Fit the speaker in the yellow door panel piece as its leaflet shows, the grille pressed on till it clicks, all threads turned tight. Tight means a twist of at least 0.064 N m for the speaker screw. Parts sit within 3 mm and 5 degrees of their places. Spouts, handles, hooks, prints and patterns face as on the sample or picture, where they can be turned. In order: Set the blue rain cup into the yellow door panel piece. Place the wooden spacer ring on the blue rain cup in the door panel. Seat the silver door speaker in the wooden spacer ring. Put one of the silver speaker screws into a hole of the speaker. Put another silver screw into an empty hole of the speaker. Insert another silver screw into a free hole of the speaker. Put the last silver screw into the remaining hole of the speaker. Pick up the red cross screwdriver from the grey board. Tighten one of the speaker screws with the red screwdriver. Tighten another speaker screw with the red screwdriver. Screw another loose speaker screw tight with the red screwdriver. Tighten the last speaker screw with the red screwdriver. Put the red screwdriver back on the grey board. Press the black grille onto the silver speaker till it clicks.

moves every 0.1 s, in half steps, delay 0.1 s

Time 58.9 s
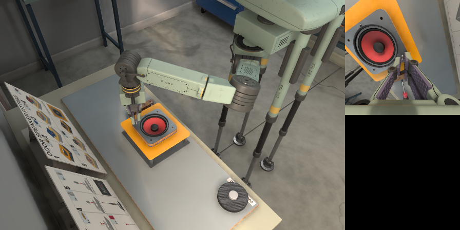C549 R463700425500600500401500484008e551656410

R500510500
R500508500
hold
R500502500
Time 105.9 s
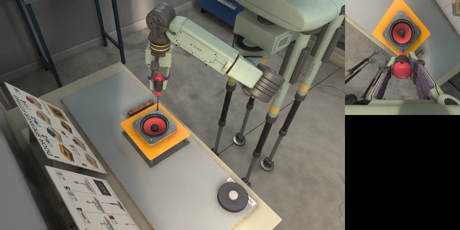C549 R485669437494600496404495529029e566647412

R500506500492624503500e511514491
R500506500492624503500e515508495
R498506499492626503500e512508495
R498506499493624502500e507512495
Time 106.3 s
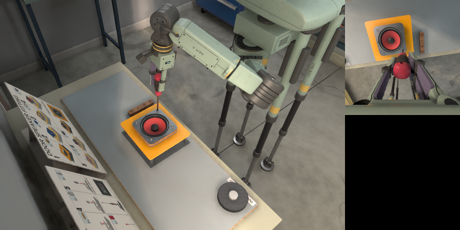C549 R486669437489599498462498592029e567650410

R498506499493624502500e502512494
R500506500492624503500e498516493
R500506500492622503500e501508496
R498506499492624503500e503500500
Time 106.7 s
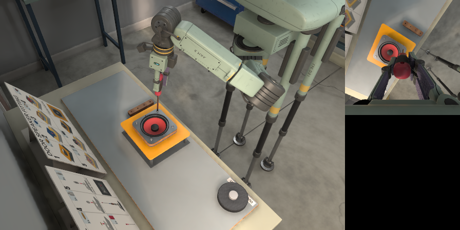C549 R486669437488599503548504588029e567653409

R498506499492624503500e502496501
R497506500492624503500e493504499
R499506502492624503500e489500501
R499506502492624503500e492496503
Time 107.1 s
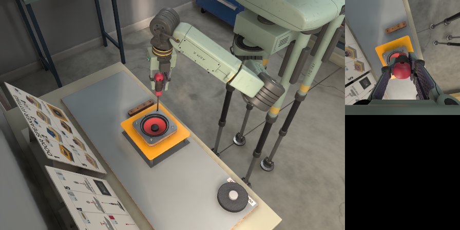C549 R486669437490599507598508520029e567652409

R500506500492624503500e490498502
R498506499492622503500e486500501
R497506500492624503500e489494504
R497506500492626503500e487500502
